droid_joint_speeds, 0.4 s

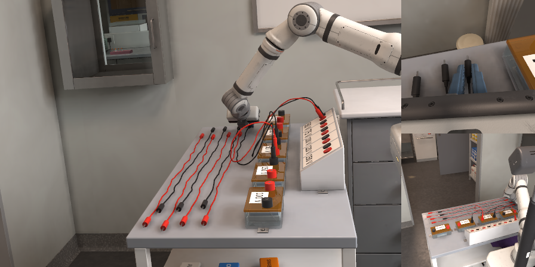R joints 19 59 80 -74 56 -50, 640 -386 22, -8 -82 -57, -100 9 1, 11. Torso joints 518. Camera 351 1624 516, 22 -94 -25, -97 -21 -9

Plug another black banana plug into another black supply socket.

[-0.07, -0.36, 0.03, 0.55, 0.21, -0.35, 1.00, 0.000]
